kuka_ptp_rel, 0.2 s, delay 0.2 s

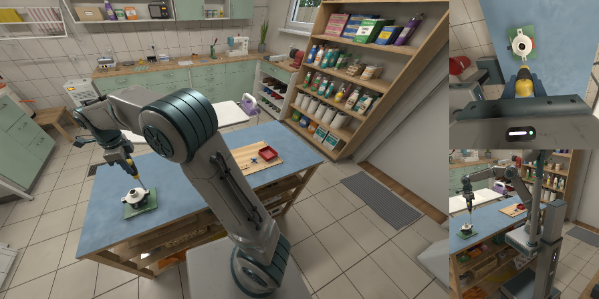R joints -40 27 3 84 -2 71 132, 463 361 257, -1 -1 -100, 100 2 -1, 31. Torso joints 553. Base. Head -18 44. Camera 1 126 708, 68 -22 -70, -30 -95 0

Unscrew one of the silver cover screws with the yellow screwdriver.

PTP_REL {A1 -0.11, A2 0.26, A3 -0.20, A4 0.41, A5 0.16, A6 -0.64, A7 1.62}
GRIP(21.4)
